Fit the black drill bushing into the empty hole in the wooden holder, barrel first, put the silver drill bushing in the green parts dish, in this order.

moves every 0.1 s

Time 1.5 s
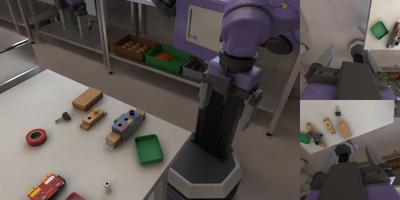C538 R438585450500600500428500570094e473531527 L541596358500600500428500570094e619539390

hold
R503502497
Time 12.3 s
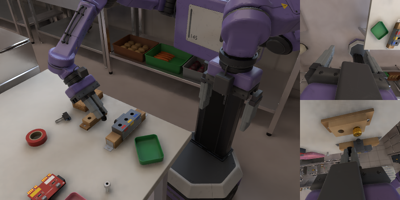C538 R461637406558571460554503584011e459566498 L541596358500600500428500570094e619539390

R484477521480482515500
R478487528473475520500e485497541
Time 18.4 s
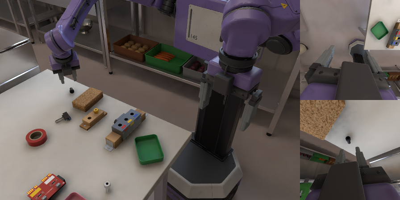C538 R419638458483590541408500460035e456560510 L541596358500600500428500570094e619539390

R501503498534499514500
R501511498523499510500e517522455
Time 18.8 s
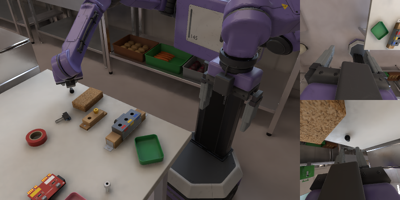C538 R419640458472570565408500460035e463565492 L541596358500600500428500570094e619539390

hold
R500503500500500500500
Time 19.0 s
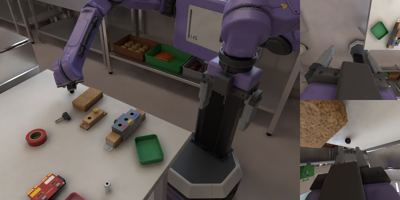C538 R419642458471569566408500460035e463567491 L541596358500600500428500570094e619539390

hold
hold
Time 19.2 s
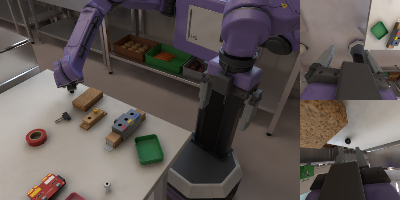C538 R419642458471569566408500460035e463567491 L541596358500600500428500570094e619539390

hold
R501505499
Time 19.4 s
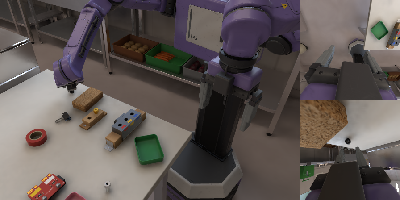C538 R419642458471569566408500460035e463567491 L541596358500600500428500570094e619539390

R502510498500501500500
R503514497
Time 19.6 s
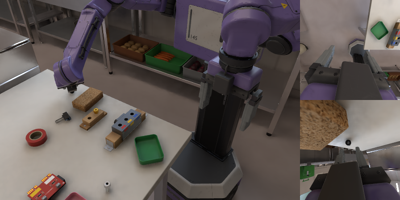C538 R419644457472569566408500460035e463568491 L541596358500600500428500570094e619539390

R502516497
R501516498500501500500
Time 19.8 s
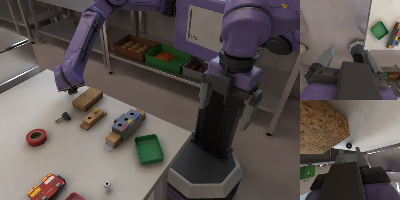C538 R420646457472569566408500461035e463569490 L541596358500600500428500570094e619539390

R501514500
R501510500
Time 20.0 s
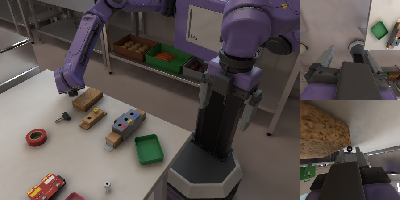C538 R420649457472569567408501461035e463571489 L541596358500600500428500570094e619539390

R500505500
R500502500
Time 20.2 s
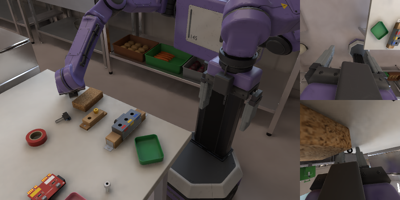C538 R420649457472569567408500461035e463572489 L541596358500600500428500570094e619539390

R500500500500500500464
hold
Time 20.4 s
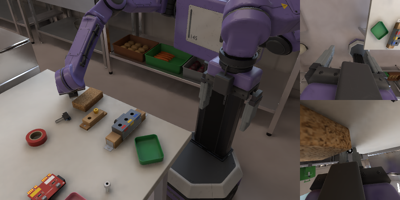C538 R420649457472569567408500461017e463572489 L541596358500600500428500570094e619539390

hold
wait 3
R500493501
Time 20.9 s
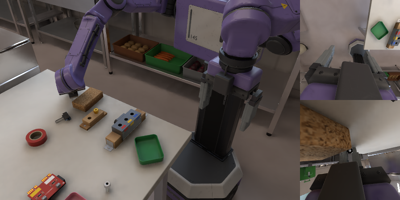C538 R420649457472569567408500461017e463572488 L541596358500600500428500570094e619539390

R500484501
R500472500
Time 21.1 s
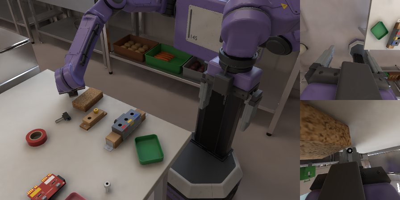C538 R420648457472569566408500461017e463571489 L541596358500600500428500570094e619539390

R500462499499500500500e501478508
R503460495496501502500e502474510
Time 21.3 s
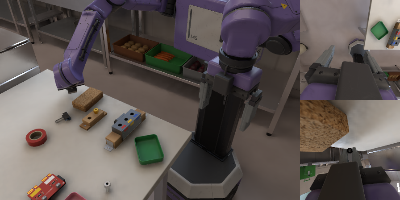C538 R420643457472570566408500461017e464567490 L541596358500600500428500570094e619539390

R507463490490504505500e502471514
R513475480479507510500e501469518
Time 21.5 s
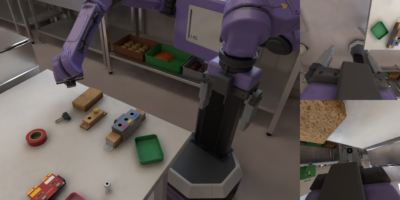C538 R420636455472571564408497462017e464563492 L541596358500600500428500570094e619539390

R519487469469511514500e500470522
R523497461461515515500
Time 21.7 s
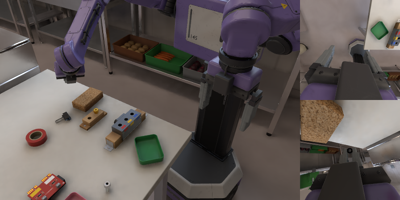C538 R423633451469578555406486468017e464558495 L541596358500600500428500570094e619539390

R526501457456517514500
R527502455454519511500
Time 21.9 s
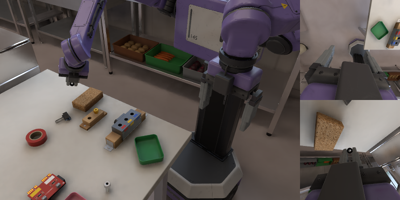C538 R427634445466586539406472481017e464554499 L541596358500600500428500570094e619539390

R528501454453519509500e498481527
R529500453453520505500e497486526
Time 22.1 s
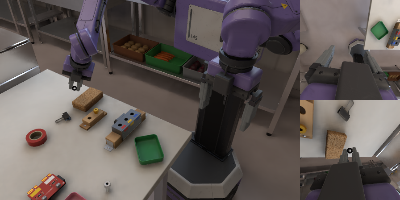C538 R431634438464591520407463499017e464550503 L541596358500600500428500570094e619539390

R529499453453520501500
R530499454452520497500
